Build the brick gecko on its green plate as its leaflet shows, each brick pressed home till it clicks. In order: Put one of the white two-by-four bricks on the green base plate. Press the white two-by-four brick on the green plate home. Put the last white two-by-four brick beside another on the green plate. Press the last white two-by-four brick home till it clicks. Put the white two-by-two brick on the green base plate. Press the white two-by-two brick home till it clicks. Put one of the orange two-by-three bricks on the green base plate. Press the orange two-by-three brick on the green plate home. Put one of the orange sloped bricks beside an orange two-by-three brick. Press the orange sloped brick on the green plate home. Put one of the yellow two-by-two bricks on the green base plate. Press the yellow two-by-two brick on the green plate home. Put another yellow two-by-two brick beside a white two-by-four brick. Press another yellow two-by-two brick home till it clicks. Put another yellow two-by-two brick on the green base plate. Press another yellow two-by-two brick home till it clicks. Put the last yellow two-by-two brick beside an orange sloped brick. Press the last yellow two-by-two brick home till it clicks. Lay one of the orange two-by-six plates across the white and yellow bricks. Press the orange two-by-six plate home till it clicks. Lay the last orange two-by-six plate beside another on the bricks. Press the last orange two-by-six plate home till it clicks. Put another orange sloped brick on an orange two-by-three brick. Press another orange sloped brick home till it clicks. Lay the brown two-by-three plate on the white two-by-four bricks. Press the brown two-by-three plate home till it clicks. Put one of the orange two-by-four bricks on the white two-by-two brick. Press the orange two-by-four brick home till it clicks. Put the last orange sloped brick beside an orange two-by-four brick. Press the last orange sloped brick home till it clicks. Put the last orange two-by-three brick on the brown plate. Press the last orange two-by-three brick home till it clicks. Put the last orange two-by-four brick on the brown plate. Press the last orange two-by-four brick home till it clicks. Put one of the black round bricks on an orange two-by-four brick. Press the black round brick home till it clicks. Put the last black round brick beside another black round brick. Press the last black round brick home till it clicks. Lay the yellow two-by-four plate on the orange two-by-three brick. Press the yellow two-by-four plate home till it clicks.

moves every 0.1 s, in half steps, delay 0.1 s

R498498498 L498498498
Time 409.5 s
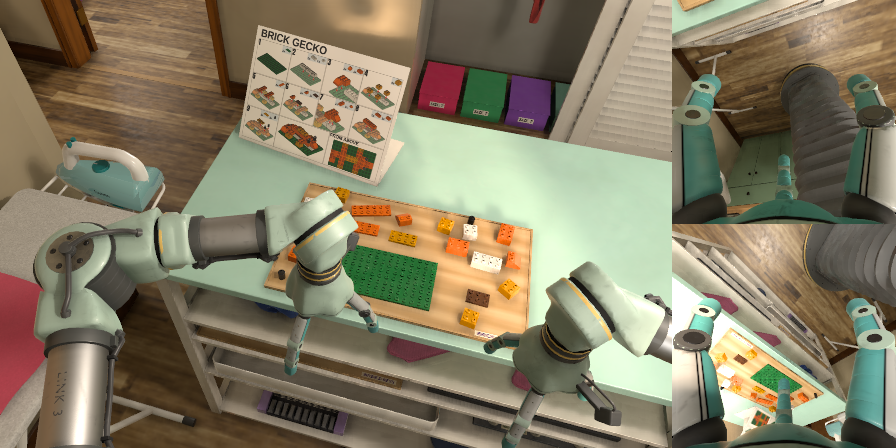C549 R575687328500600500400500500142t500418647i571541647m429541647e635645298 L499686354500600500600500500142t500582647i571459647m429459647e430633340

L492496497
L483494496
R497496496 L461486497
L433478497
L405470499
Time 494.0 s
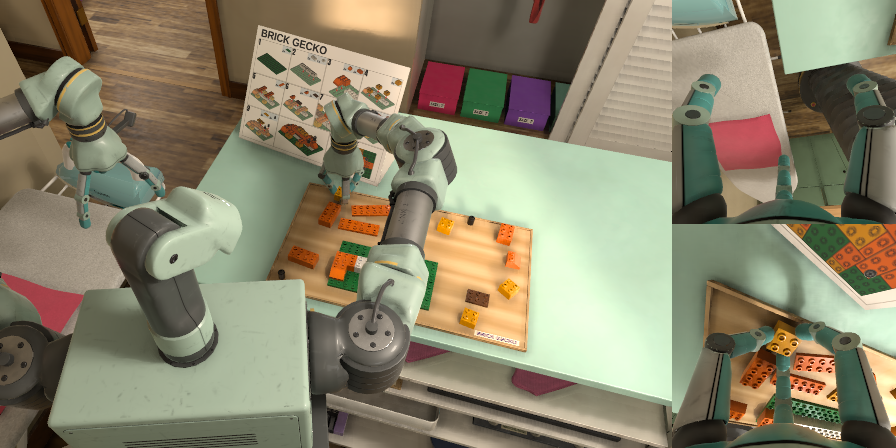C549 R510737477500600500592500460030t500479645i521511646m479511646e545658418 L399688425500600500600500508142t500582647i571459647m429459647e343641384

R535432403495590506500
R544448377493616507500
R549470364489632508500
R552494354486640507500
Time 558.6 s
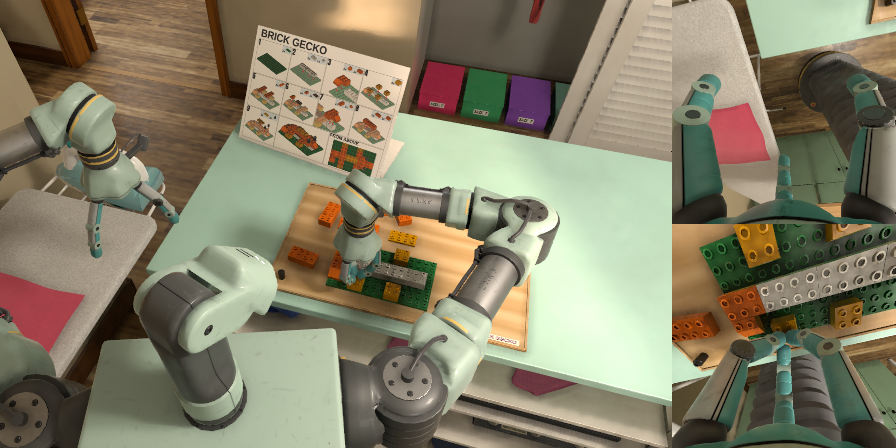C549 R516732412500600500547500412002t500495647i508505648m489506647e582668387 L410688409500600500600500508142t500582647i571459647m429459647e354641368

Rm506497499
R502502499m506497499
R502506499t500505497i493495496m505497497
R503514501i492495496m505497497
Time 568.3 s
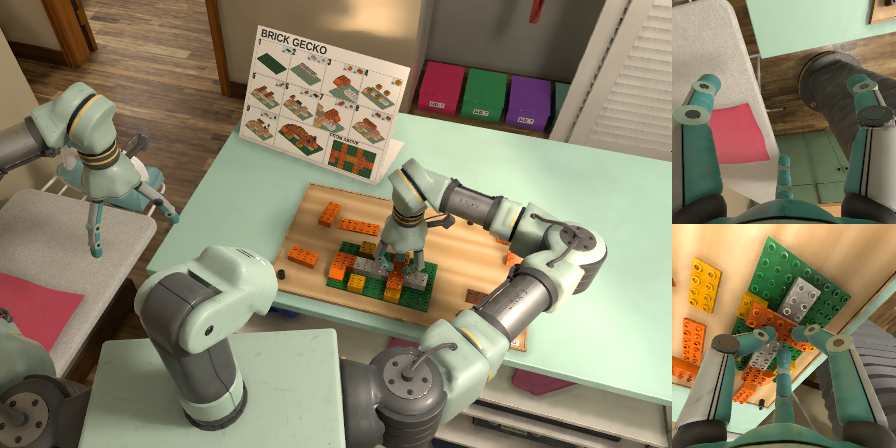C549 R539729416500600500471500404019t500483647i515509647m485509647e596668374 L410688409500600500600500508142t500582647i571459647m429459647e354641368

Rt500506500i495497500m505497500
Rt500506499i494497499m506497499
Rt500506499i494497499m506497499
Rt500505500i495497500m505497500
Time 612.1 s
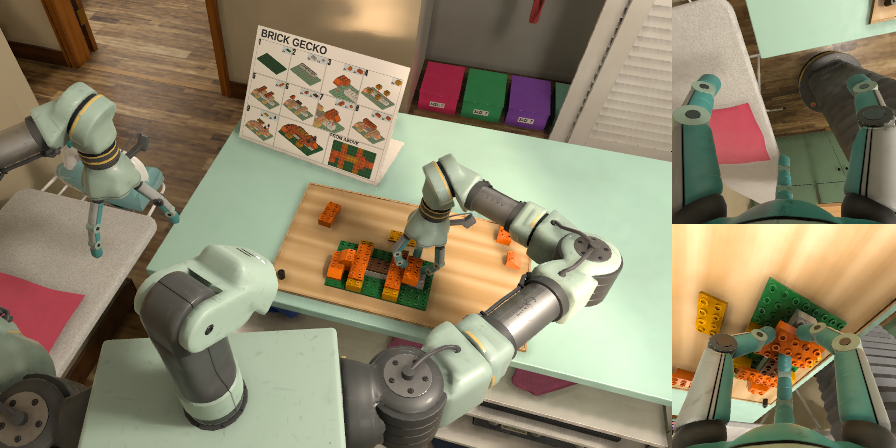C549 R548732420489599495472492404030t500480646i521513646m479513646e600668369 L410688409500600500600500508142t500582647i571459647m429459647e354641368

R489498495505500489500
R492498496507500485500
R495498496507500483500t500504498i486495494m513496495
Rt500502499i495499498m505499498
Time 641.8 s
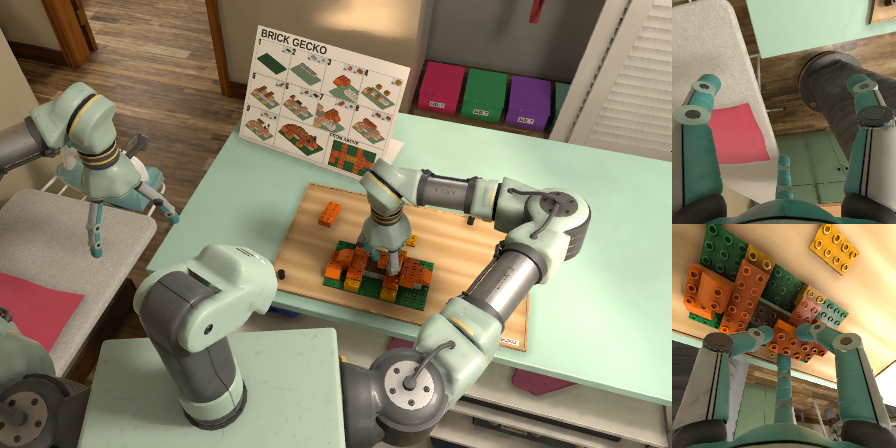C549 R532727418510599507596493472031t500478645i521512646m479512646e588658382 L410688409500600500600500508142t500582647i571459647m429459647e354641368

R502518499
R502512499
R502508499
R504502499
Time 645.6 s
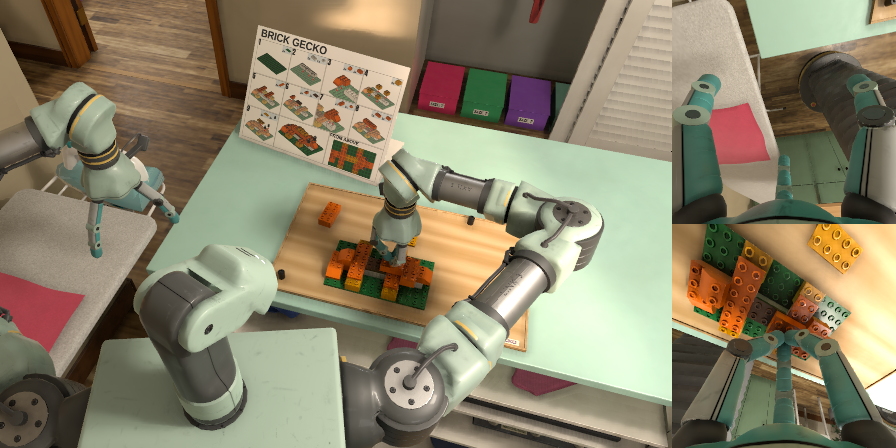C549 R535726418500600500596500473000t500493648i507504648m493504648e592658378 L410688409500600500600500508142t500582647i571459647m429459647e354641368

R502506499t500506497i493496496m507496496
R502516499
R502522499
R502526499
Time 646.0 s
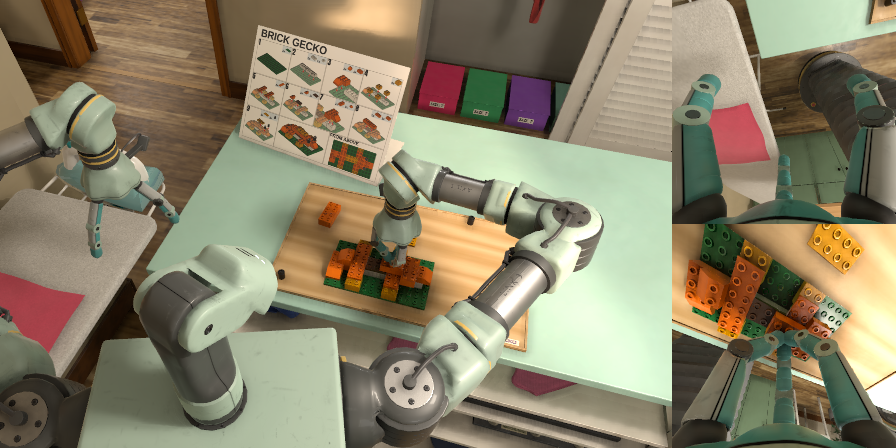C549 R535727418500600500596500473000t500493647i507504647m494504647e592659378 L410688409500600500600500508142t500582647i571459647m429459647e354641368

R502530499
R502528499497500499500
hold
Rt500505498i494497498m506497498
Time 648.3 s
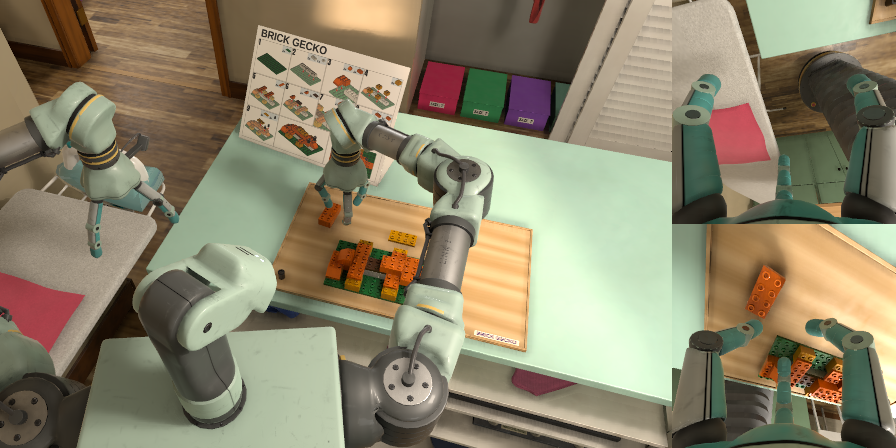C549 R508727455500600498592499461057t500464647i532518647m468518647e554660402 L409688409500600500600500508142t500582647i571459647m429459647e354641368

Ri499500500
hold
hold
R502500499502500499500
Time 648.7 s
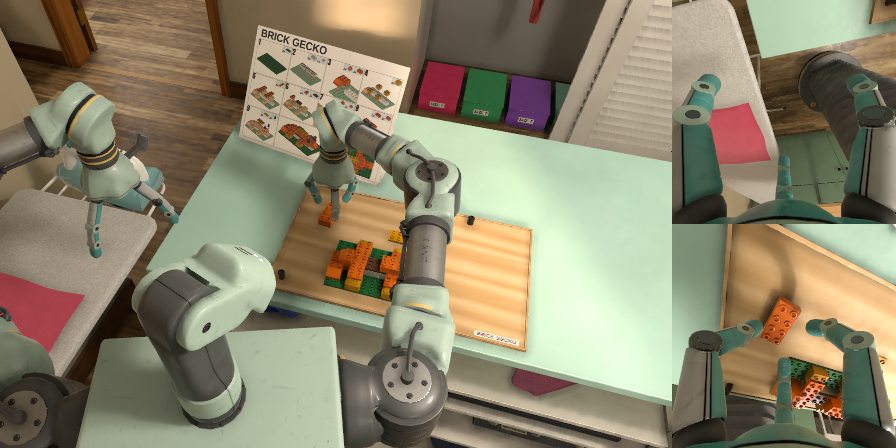C549 R503732461500600499591500459056t500464647i531518647m469518646e545663404 L409688409500600500600500508142t500582647i571459647m429459647e354641368

hold
hold
R502504496
R503514498
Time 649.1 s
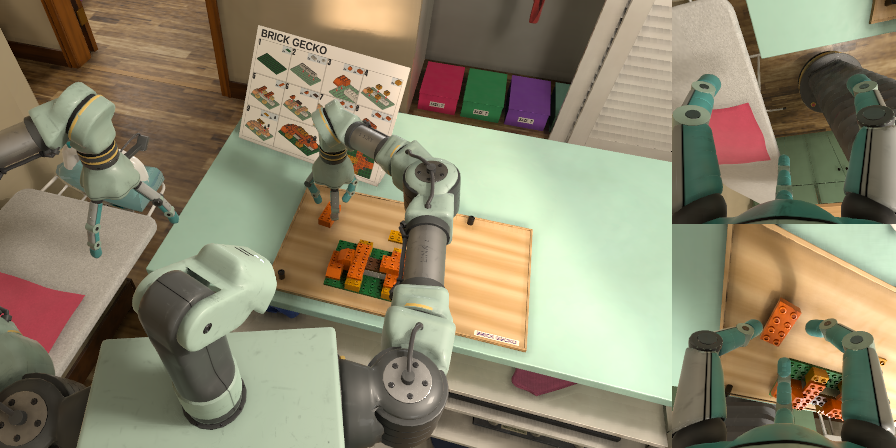C549 R503732461500600500591499459056t500464647i531518647m469518646e545663404 L409688409500600500600500508142t500582647i571459647m429459647e354641368

R503530498
R503546498t500503500i497498500m502499501
R502544496t500506500i495497500m504498501
R502530496m504497500
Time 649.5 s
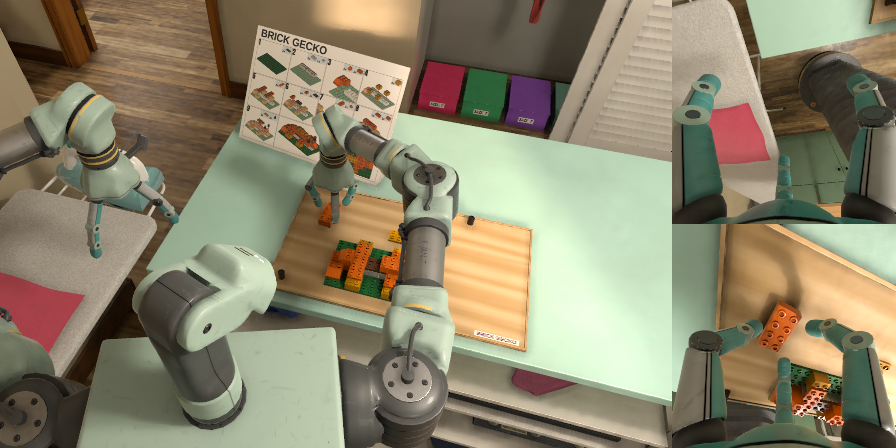C549 R504736461501600499591499459055t500464647i531518647m469518646e545666404 L409688409500600500600500508142t500582647i571459647m429459647e354641368

R502516496t500506500i495497500m505497500
Rt500506500i495497500m505497500
Rt500501500i495497500m505497500
Ri500499499m505496499
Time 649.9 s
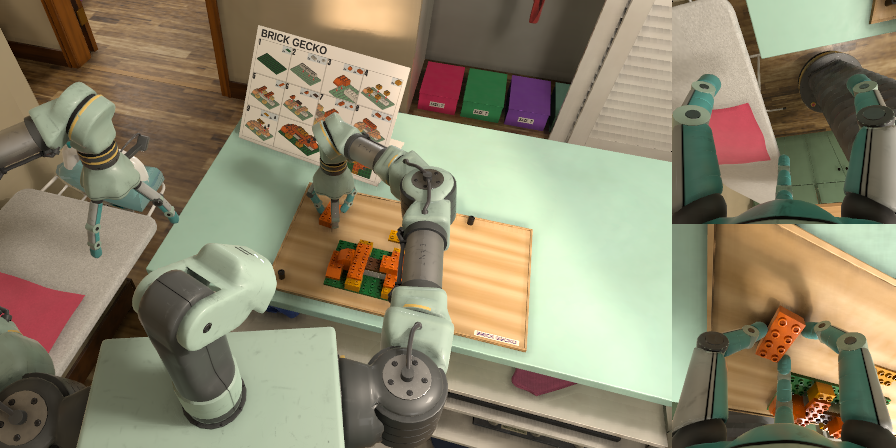C549 R504740461501600500591499459043t500471647i525515647m475516647e545668404 L409688409500600500600500508142t500582647i571459647m429459647e354641368

Rm506496499
R501498497m505496499
Ri501500500m505496499
Rt500505498i496497499m503497498
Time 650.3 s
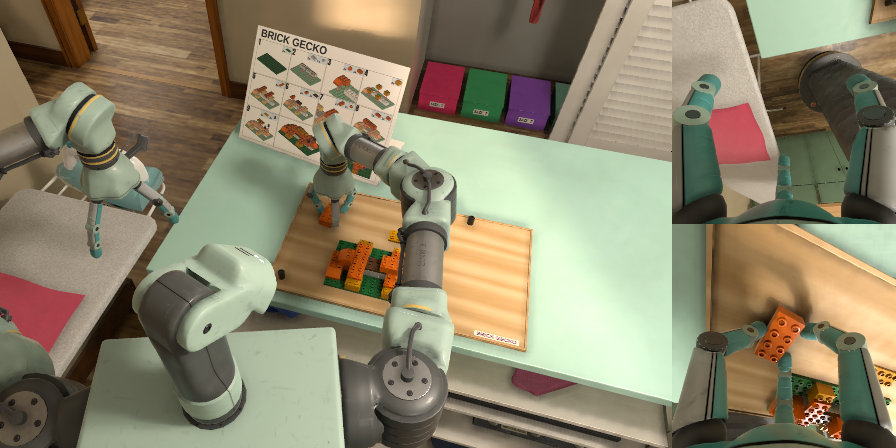C549 R504740461501600500591499459041t500469647i525515646m479514647e545668404 L409688409500600500600500508142t500582647i571459647m429459647e354641368

Rt500510497i491494497m507495497
Rt500514495i486491494m511492494
hold
Rt500514495i493492497m507490496
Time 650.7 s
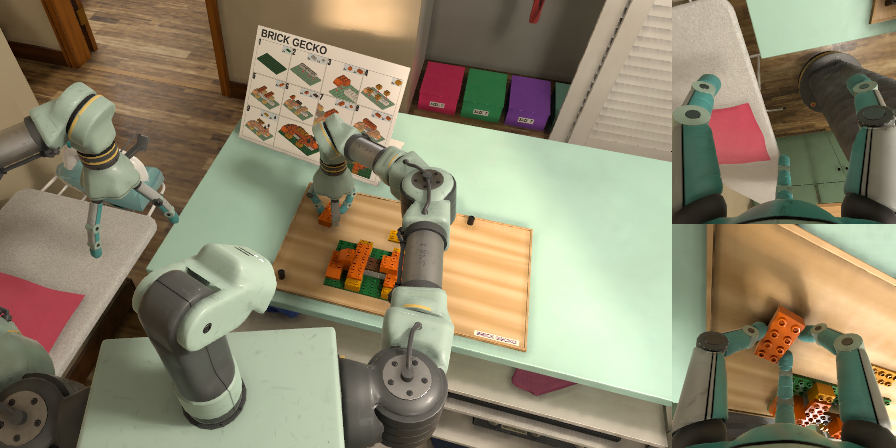C549 R504740461501600500591499459031t500470647i517513644m485513645e544668404 L409688409500600500600500508142t500582647i571459647m429459647e354641368

Rt500513496i499492499m503490498
R502496496i496493498m505492497
hold
hold
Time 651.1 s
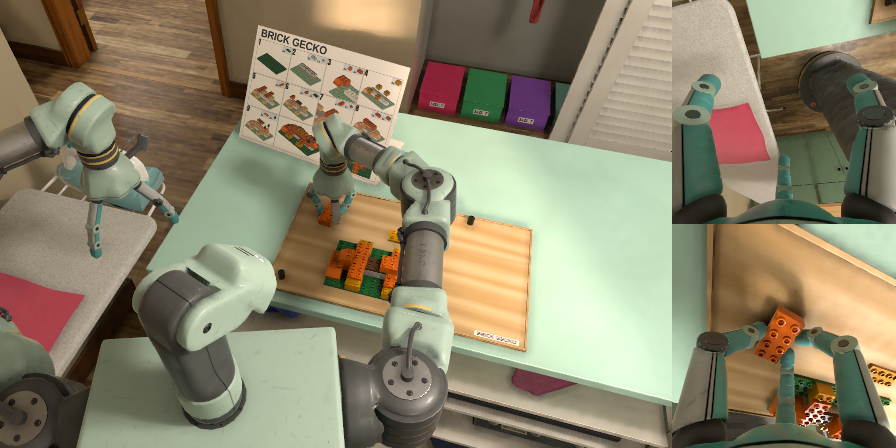C549 R504740461501600500591499459028t500470647i515512644m488512644e544668404 L409688409500600500600500508142t500582647i571459647m429459647e354641368

hold
R506480488500508500500
R513458474500524500500
R528424442498558501500
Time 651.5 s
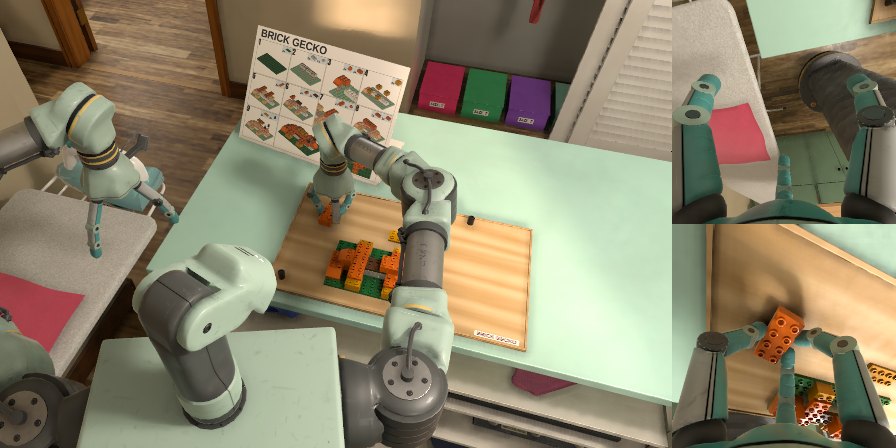C549 R504740460501600500591499458027t500470647i514512644m489512643e545668404 L409688409500600500600500508142t500582647i571459647m429459647e354641368

R541404408496592501500
R553416380493620500500
R562442365492636498500
R564472358488644496500
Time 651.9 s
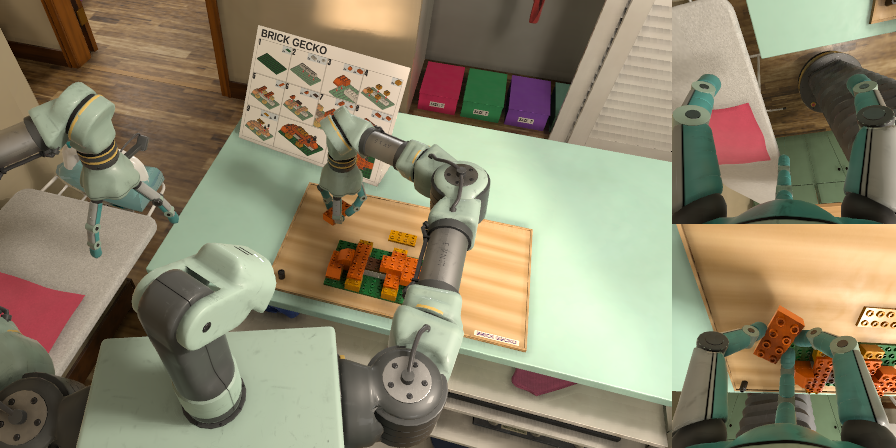C549 R509728450500600498568499426027t500470647i514512644m489512643e559661400 L409688409500600500600500508142t500582647i571459647m429459647e354641368

R564488361488642496500
R555496379489624495500
R543496404491598494500
R527498437492564496500
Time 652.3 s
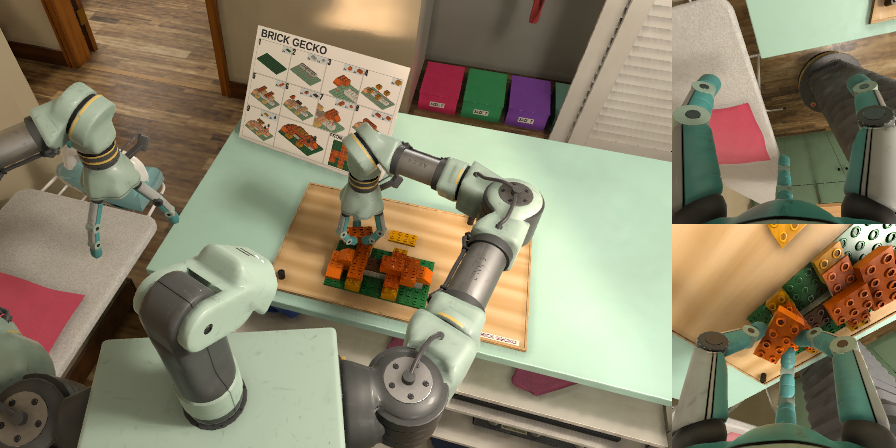C549 R520725427498600494493494400027t500470647i514512644m489512643e579664389 L410688409500600500600500508142t500582647i571459647m429459647e354641368

R514498464
hold
hold
hold
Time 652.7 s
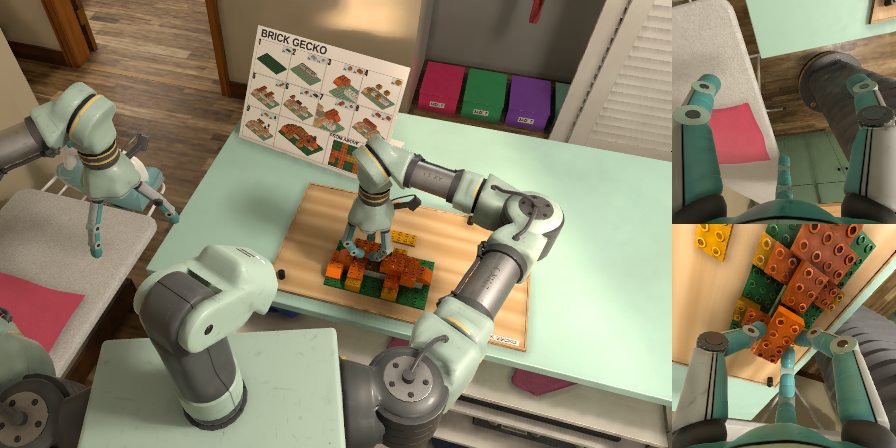C549 R522725421498600491473491404027t500470647i514512644m489512643e582665387 L410688409500600500600500508142t500582647i571459647m429459647e354641368

hold
R498502497505498497500
R495508496511498495500
R495514496511498495500
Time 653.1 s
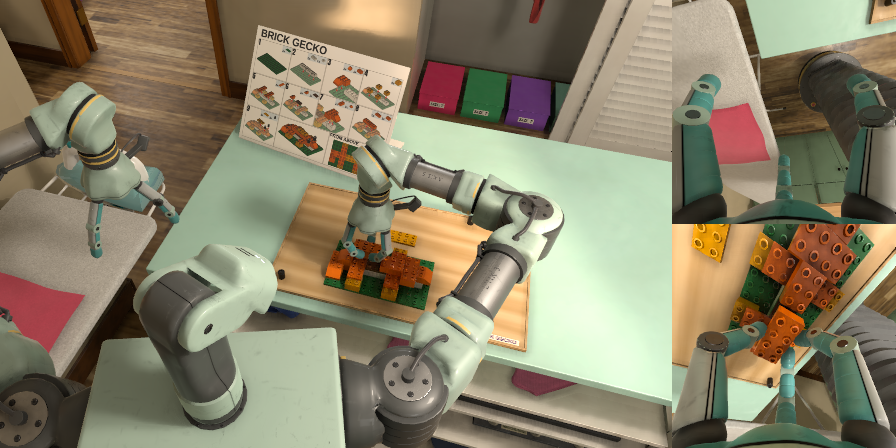C549 R522725421499600492473492404027t500470647i514512644m489512643e582665387 L410688409500600500600500508142t500582647i571459647m429459647e354641368

R497516495
R499514498
R501510497
R505506497
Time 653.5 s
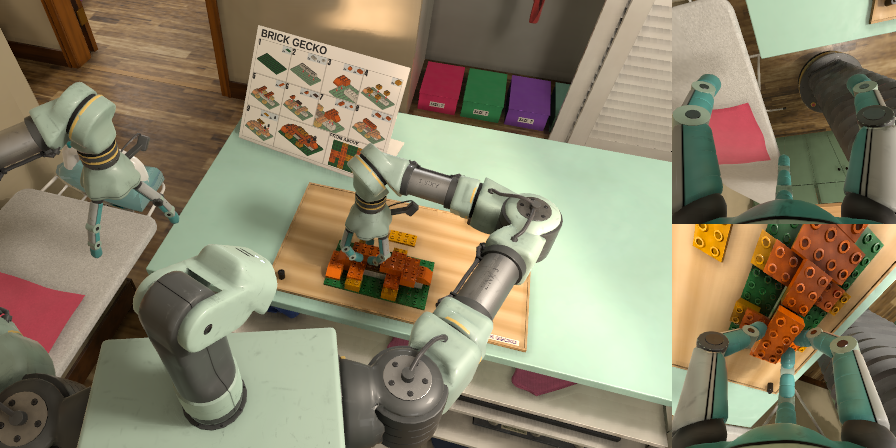C549 R522728421501600496473496404027t500470647i514512644m489512643e582666387 L410688409500600500600500508142t500582647i571459647m429459647e354641368

R507504495
R507506495
R505510497
R503514498502500499500
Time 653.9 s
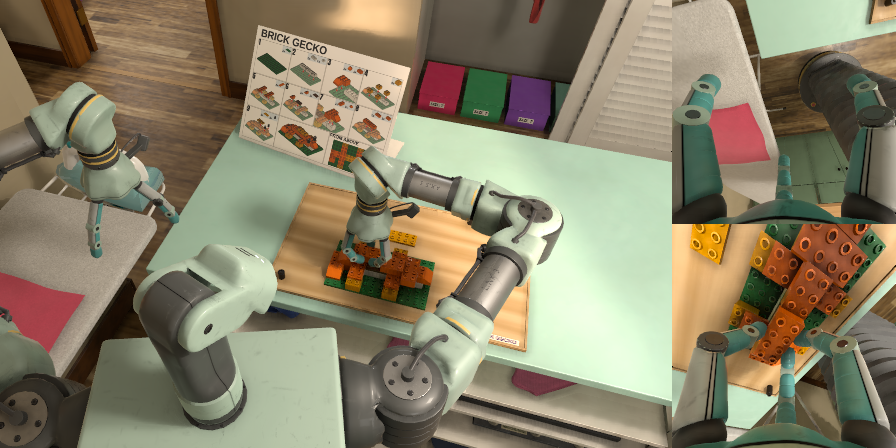C549 R522729421501600496473496404027t500470647i514512644m489512643e583667387 L410688409500600500600500508142t500582647i571459647m429459647e354641368

R502514499
R499512498
hold
R498502494
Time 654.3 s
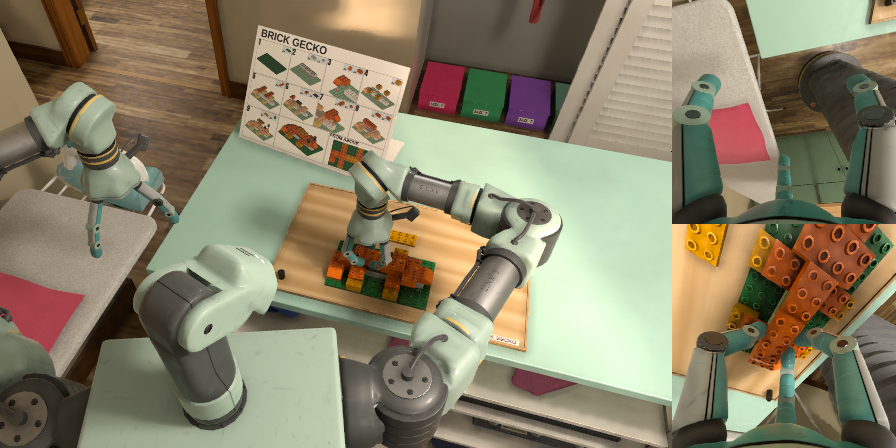C549 R522731421501600497473497404027t500470647i514512644m489512643e582669387 L410688409500600500600500508142t500582647i571459647m429459647e354641368

R496500491t500514495i497492497m502492497
R498500490504500499500
R497500492509500499500
R497502492512500496500
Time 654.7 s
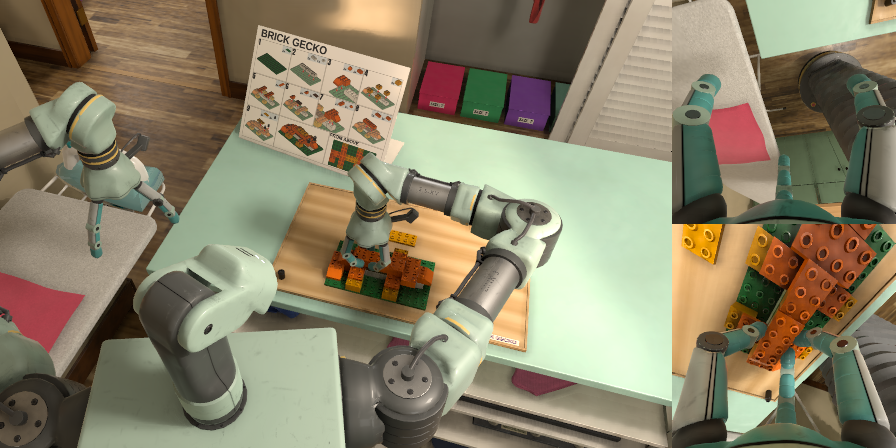C549 R522732420501600498473498404027t500470647i513512643m489512643e583669386 L410688409500600500600500508142t500582647i571459647m429459647e354641368

R498502494514500495500t500511496i498495498m502495498
Rt500504499i499498500m501498500
R499500498506500498500t500499500i501500500m499500500
Rt500498500i502501500m498501500
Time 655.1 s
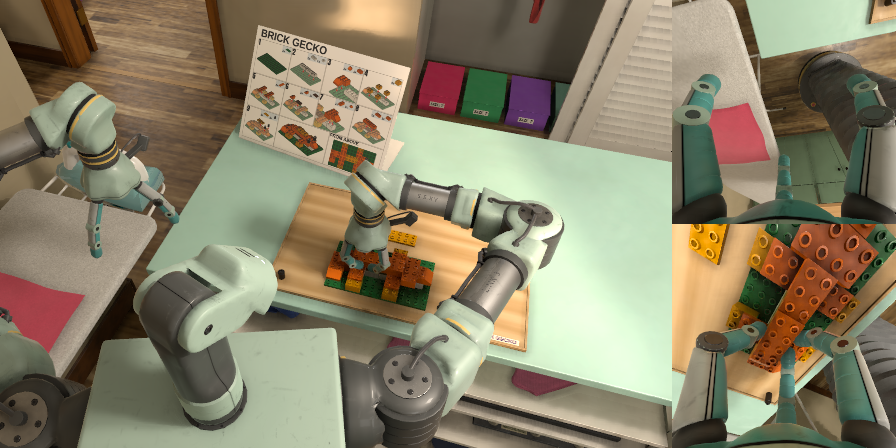C549 R522732420503600504473505404028t500469647i514513644m489513643e583669386 L410688409500600500600500508142t500582647i571459647m429459647e354641368

Rt500497500i503501500m496501500
Rt500496499i504502500m495502500
Rt500493499i514505502m483506502
Rt500496500i515505503m483505503
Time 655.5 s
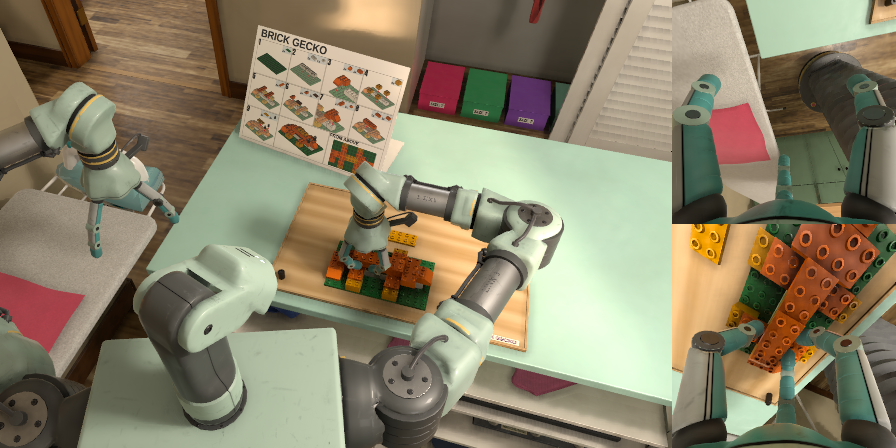C549 R522732420503600505473506404036t500465647i517514644m485514643e583669386 L410688409500600500600500508142t500582647i571459647m429459647e354641368

Rt500499500i512503502
Rt500502500i506501501
R501496497m497500501
R501488497
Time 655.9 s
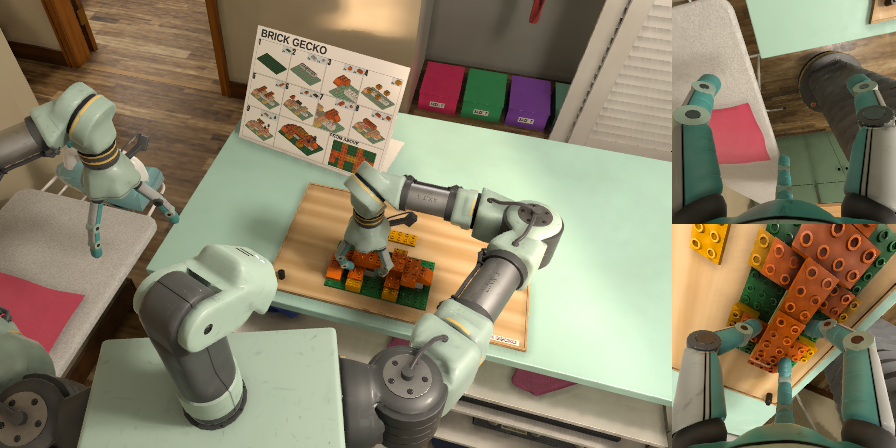C549 R522732420503600505473506404056t500463647i530518646m470519646e583669386 L410688409500600500600500508142t500582647i571459647m429459647e354641368

R501480497
R502466503495500503500i501500501
R503458508490500507500t500504500i498498501m503498500
R503464508490500507500t500505500i497498500m504497500
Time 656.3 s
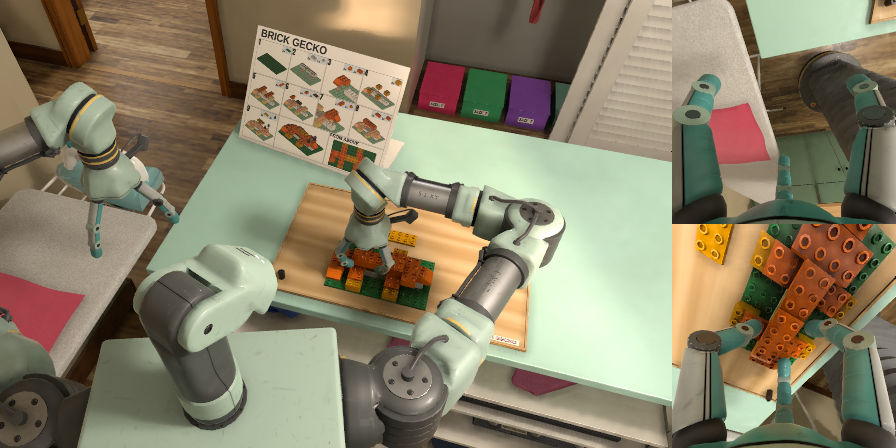C549 R522728420502600503473503404055t500464646i531518647m469518647e583667386 L410688409500600500600500508142t500582647i571459647m429459647e354641368

R502474506i496498500m504497500
Rt500505500i495498500m504497500
Rt500505500i496498500m504498500
Ri496497500m504498500
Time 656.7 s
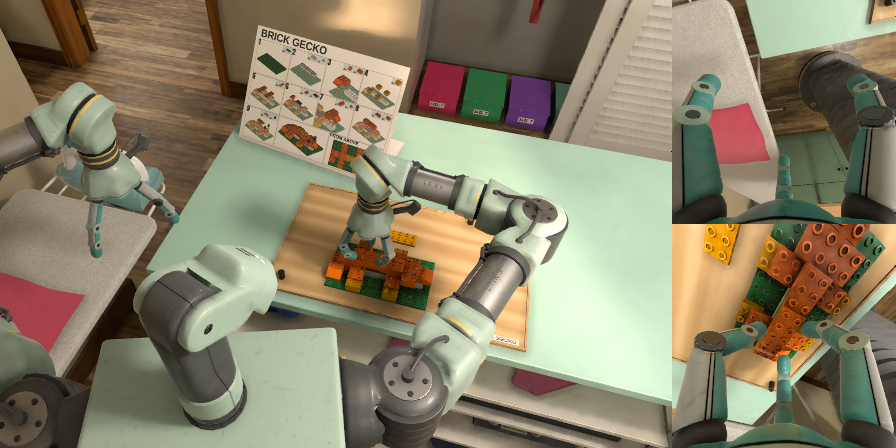C549 R522726421500600500473500404043t500471646i526515647m474515647e583666386 L410688409500600500600500508142t500582647i571459647m429459647e354641368

Rt500504500i496497500m504498500
Rt500504500i496497500m504498500
Rt500504500i496498500m504498500
Rt500504500i495498500m504498500
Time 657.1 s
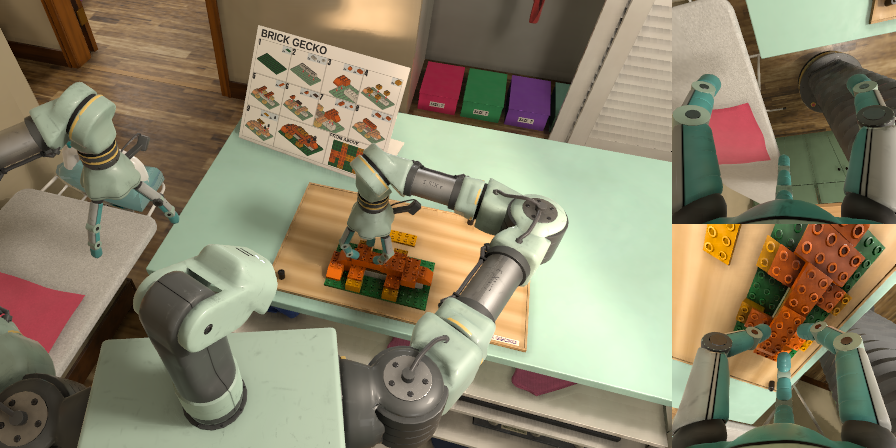C549 R522726421500600500473500404034t500475646i522512647m478513647e583666386 L410688409500600500600500508142t500582647i571459647m429459647e354641368

Rt500504500i495498500m504498500
Rt500504500i496498500m504498500
Rt500504500i496497500m504497500
Rt500504500i496497500m504497500
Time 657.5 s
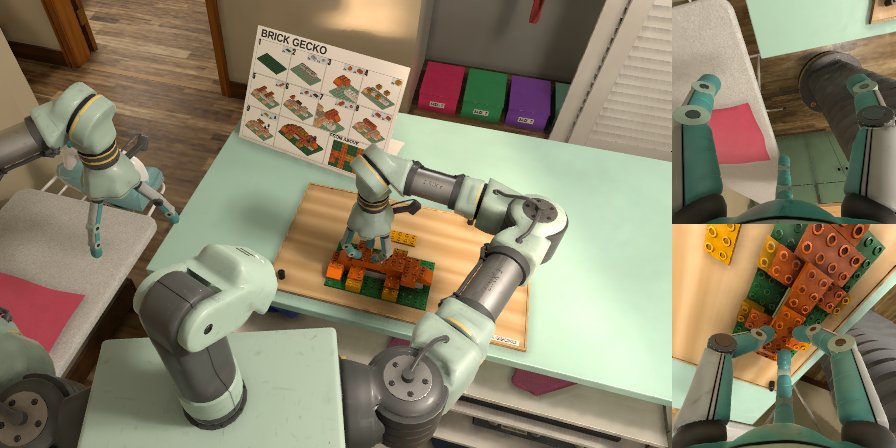C549 R522726421500600500473500404024t500480646i517510647m482510647e583666386 L410688409500600500600500508142t500582647i571459647m429459647e354641368

Rt500504500i496497500m504497500
Rt500504500i495497500m505498500
Rt500504500i495497500m505498500
Rt500504500i495497500m505498500
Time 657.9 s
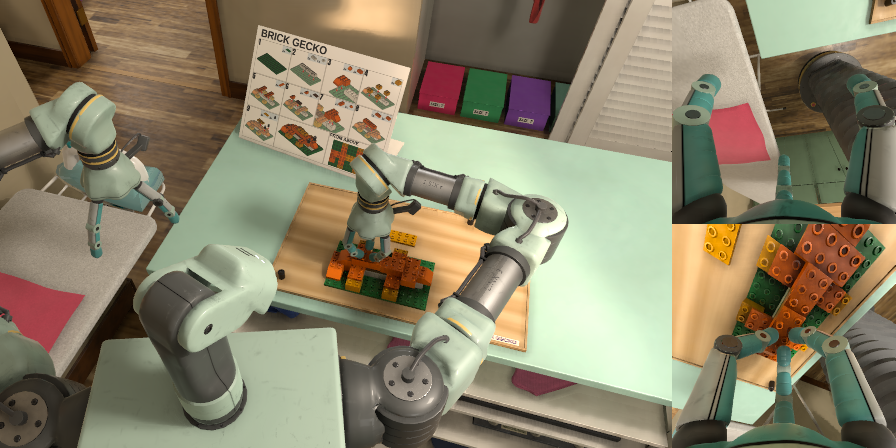C549 R522726421500600500473500404012t500485646i512507647m488507647e583666386 L410688409500600500600500508142t500582647i571459647m429459647e354641368

Rt500504500i495497500m505497500
Rt500504500i495497500m505497500
Rt500504500i495497499m505497499
Rt500504500m505497499
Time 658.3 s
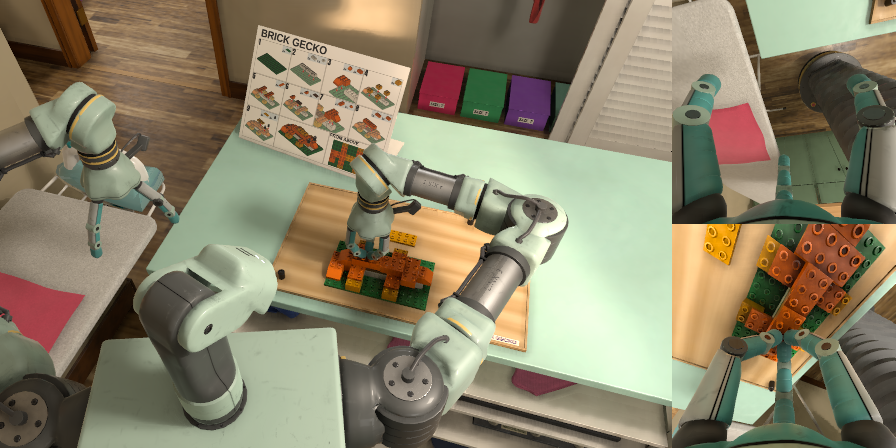C549 R522726421500600500473500404002t500489646i507504647m492505647e583666386 L410688409500600500600500508142t500582647i571459647m429459647e354641368

R501498497t500505500
R499502496t500505500
R501508494t500504498i494497497m505497497
R501518494t500504497i492496496m507496496
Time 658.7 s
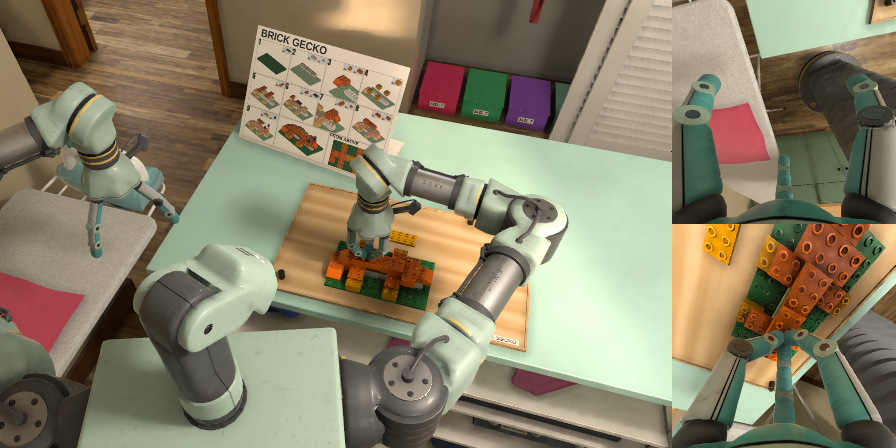C549 R522726421500600500473500404000t500492648i507504648m493504648e583666386 L410688409500600500600500508142t500582647i571459647m429459647e354641368

R501526494t500504497
R501530497i493496497
R501538497
R503536501t500505498i492496497m508496497
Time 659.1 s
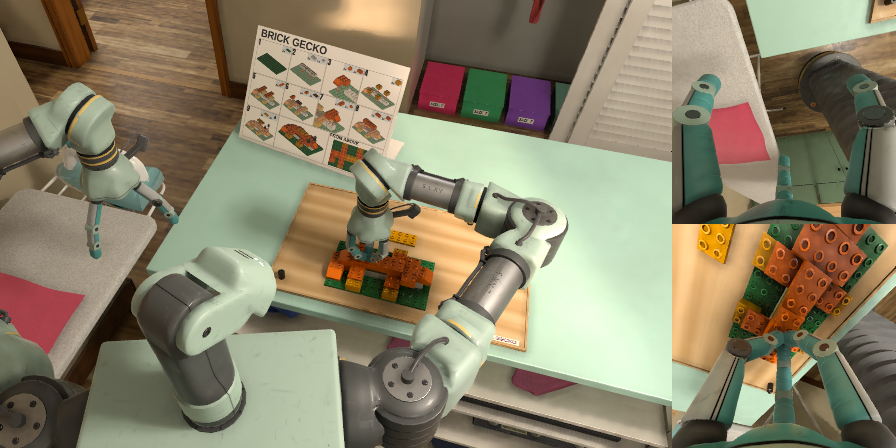C549 R522727420500600501473501404000t500492647i506503647m494503647e584667386 L409688408500600500600500508142t500582647i571459647m429459647e354641368

R502534499497500499500t500515492i480490488m519490488
Rt500524485i471485477m529485477
Rt500526483i468483473m531483473
hold
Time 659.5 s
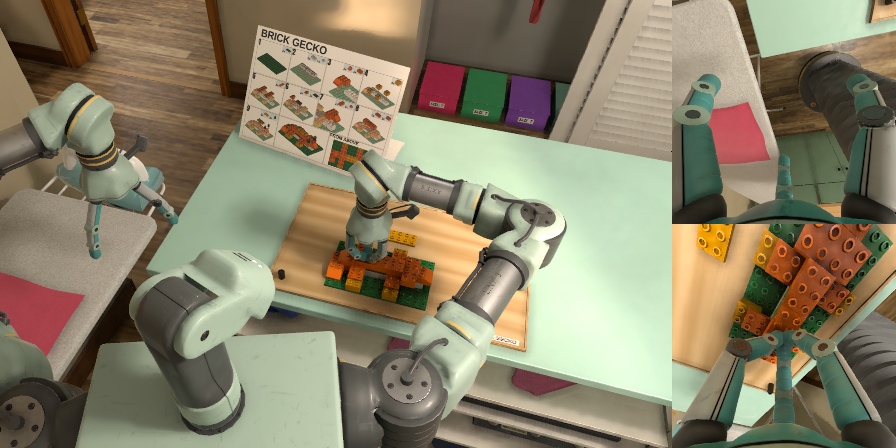C549 R521728421500600501473501404000t500493646i506501646m496502645e583668386 L409688408500600500600500508142t500582647i571459647m429459647e354641368

Rt500525483m529483475
hold
R506518498
R506502498
R506486498
R506470498
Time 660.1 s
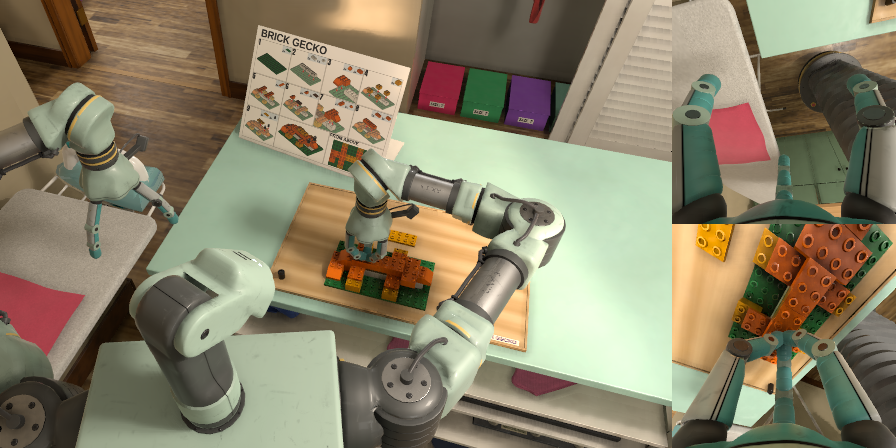C549 R522728421500600500473500404000t500493646i506501646m496503646e583667386 L409688409500600500600500508142t500582647i571459647m429459647e354641368

R488466496i468483472
R461470493500496500500
R417484489500492500500t500520486i474487478m525486479
R374492487500486500500t500504494i491497491m508496492
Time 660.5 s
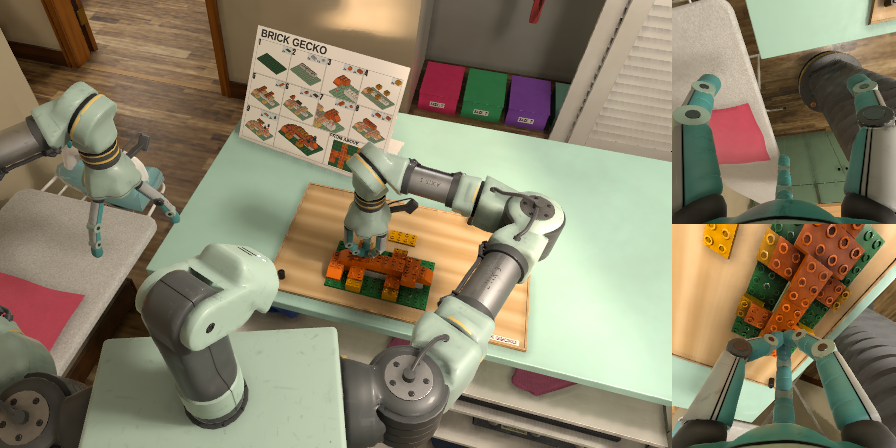C549 R518724420500600499475500403000t500493646i506501647m496502646e580665389 L410688409500600500600500508142t500582647i571459647m429459647e354641368

R343500488500482500500t500489500i509507499m490506500
R324504486500480500500t500486501i513509501m486509501
R326522484500482500500i512509502
R339544483500482500500t500493501
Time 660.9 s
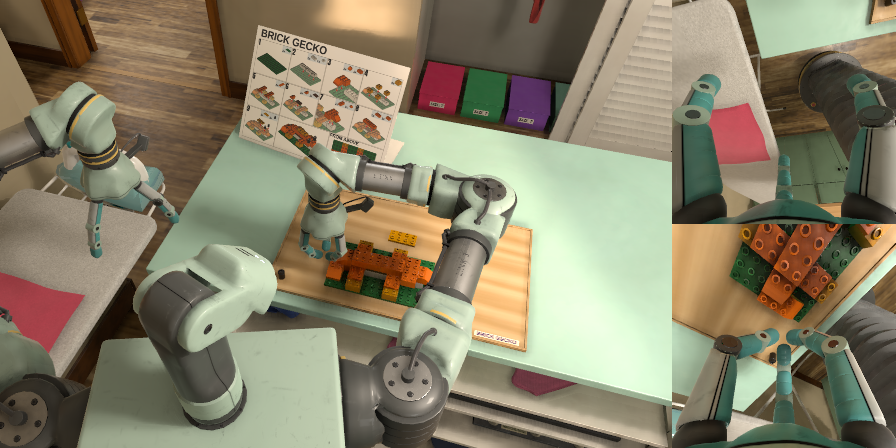C549 R492725419500600499484499401021t500480647i515509646m485509646e560666400 L409688409500600500600500508142t500582647i571459647m429459647e354641368

R377548484
R420536490501490502500
R459518494
hold
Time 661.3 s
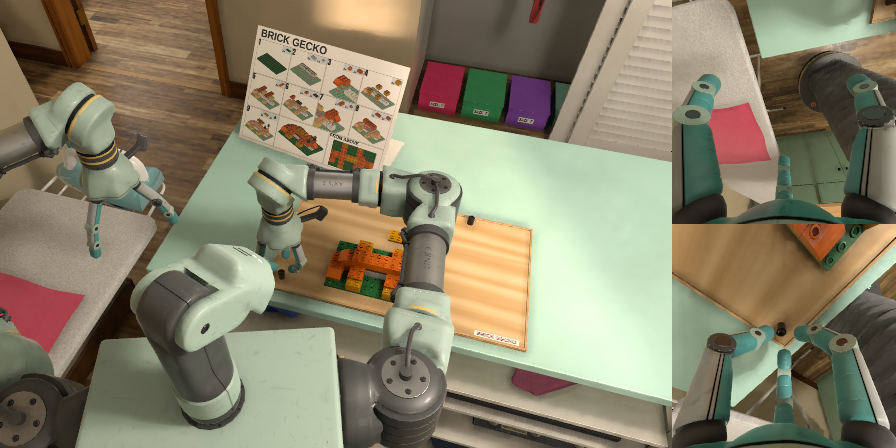C549 R476731417501600499490499400028t500478647i519511647m481511647e545671404 L409688409500600500600500508142t500582647i571459647m429459647e354641368

hold
hold
hold
R501508497
R502518499
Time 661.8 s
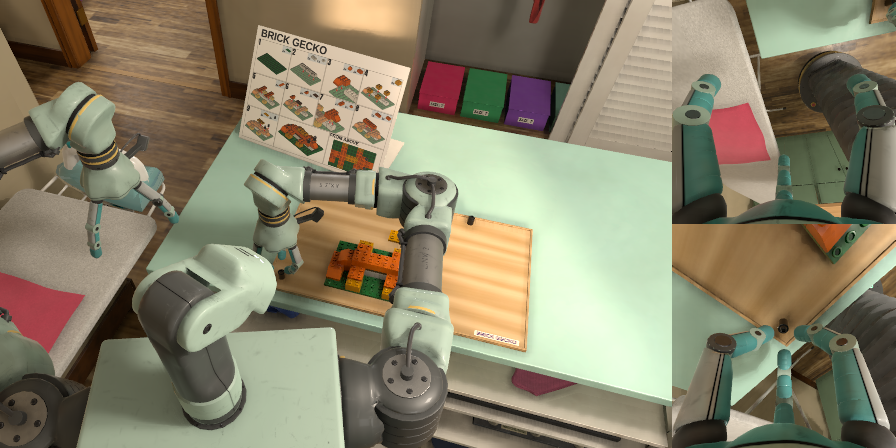C549 R476732417500600499491499400028t500478647i519511647m481511647e545671404 L409688409500600500600500508142t500582647i571459647m429459647e354641368

R502534499
R502544499t500504500i496498500m504497500
R502540499t500505500i496497500
R502528496t500505500i496497500m505497500
